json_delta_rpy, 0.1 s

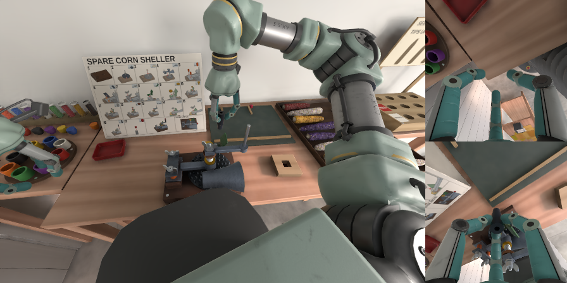R 436 -193 150, 1 1 -100, -99 -15 -1, 17, tips 0 -16 146, 16 9 147, -13 7 147. L 395 267 149, 1 0 -100, -27 -96 -1, 45, tips 0 30 146, 27 -15 147, -26 -16 146. Base. Head -22 47. Camera 99 -29 430, 63 -26 -73, -37 -93 0

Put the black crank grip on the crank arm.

{"right": {"position": {"x": -15.1, "y": 0.2, "z": 17.9}, "grip": 0.01, "middle": {"middle_x": 0.6, "middle_y": 1.1, "middle_z": 0.3}}}
